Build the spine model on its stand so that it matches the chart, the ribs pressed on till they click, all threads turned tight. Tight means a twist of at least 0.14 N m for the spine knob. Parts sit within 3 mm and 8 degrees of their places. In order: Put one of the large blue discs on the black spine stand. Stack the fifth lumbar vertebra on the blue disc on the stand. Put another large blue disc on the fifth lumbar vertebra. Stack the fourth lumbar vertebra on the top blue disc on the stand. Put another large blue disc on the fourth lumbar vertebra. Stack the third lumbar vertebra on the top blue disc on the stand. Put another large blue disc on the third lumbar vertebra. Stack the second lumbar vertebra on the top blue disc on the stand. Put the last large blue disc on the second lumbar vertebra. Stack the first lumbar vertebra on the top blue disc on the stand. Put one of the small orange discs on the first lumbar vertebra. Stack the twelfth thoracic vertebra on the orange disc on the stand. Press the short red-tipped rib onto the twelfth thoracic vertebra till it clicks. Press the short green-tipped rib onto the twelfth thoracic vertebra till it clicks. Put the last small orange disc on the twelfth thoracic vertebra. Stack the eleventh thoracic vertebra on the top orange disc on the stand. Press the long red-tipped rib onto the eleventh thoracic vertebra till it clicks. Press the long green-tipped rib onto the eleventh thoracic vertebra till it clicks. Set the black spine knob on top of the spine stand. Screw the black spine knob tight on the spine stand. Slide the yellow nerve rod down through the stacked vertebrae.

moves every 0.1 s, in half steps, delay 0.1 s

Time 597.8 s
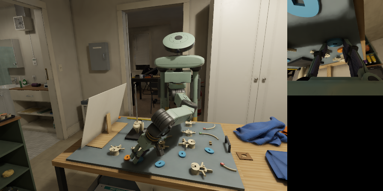C513 R491615421458585533427490432045e561580478

hold
hold
hold
hold
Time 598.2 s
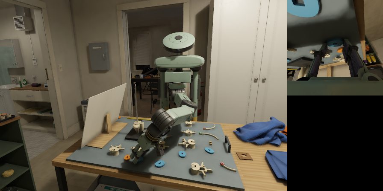C513 R491615421458585533427490432045e561580478

hold
R500476506
R499446516500496500500
R500410534500490503500e544484499
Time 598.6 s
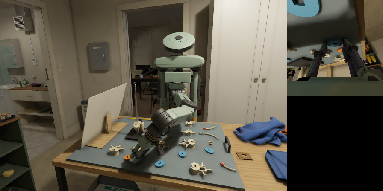C513 R491614421458584533427490432045e562580478

R501392550500486503500e559484503
R501382564501484504500e565478506
R498382569503482506500e558472507
R498384572503482506500e548474509
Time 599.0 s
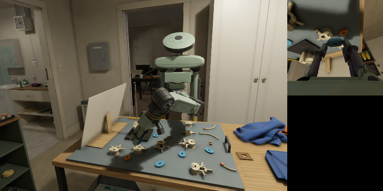C513 R491593430454584528434488426045e573575478

R498386575503482506500
R498386578504480507500
R497384579504480507500
R498386581504480507500
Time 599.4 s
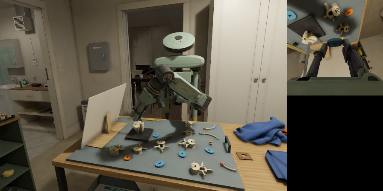C513 R491567448446581521447486416045e584566481

R497386582504480507500
R498390583504480507500
R495392586504480504500e511442520
R495402592503480500500
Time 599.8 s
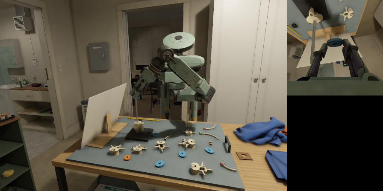C513 R491544465440579514461486409045e589554485

R493418595503482494500
R491460585501486487500
R491498565500492483500
R494512534501496487500
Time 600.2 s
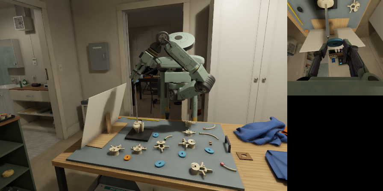C513 R489531483443582507472488405045e588542489

hold
hold
hold
R499502499
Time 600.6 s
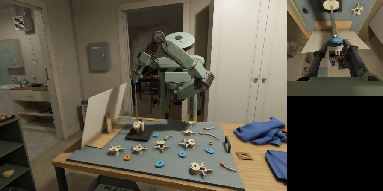C513 R489532485446584507472490404045e588541490

R500506497
R500510497499500501500
R500512497
R500510497
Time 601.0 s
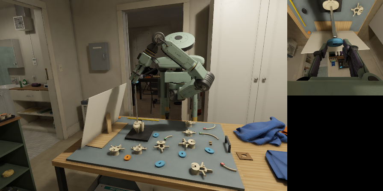C513 R489534485446584506472489405045e589542489

R500510497
R500512497
hold
R500504500
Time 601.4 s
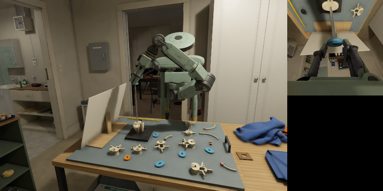C513 R489536484446584507472490404045e590543489

R501502501
R503502500e499508496
hold
R501502499
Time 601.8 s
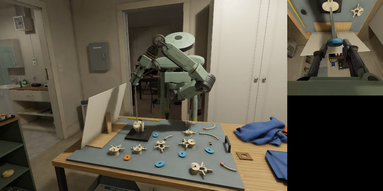C513 R489536485446584507472489405045e589545488

R500504500
R500508500
R500510500
R499512501
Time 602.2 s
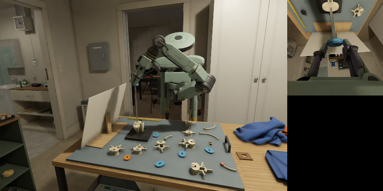C513 R489537485446584507472489404045e590545488

R500510500
hold
R501502499
R501502499
R500502497
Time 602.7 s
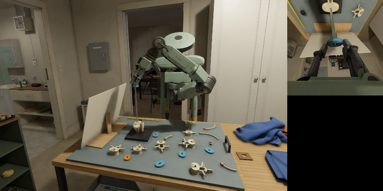C513 R489539485446584507472489405045e590546488

R499502499
R500504500
R500508500
R500508500
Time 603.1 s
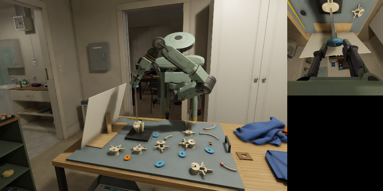C513 R489539484446584506472489405045e591547488

hold
hold
R500518500
R500540500
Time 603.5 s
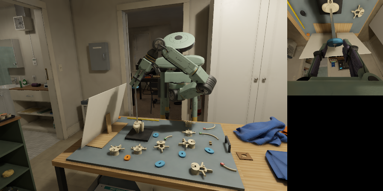C513 R489540484446584506472489405045e591547488

R500564500
R501576499e523548492
R500586500e523554492
R500588500e521554493
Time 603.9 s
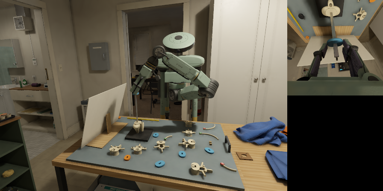C513 R489552484446584507472489404045e595554487

R501588499e524554496
R501588499e523556497
R501586499e521556499
R501588499
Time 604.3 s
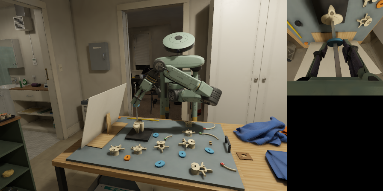C513 R489572484446584506472489405045e600568485

R501588499
R501582499
R501564499
R501546499
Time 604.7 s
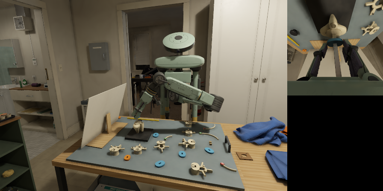C513 R489590484446584507472490405045e604578486

R501522499
R501508499500500500513
hold
hold
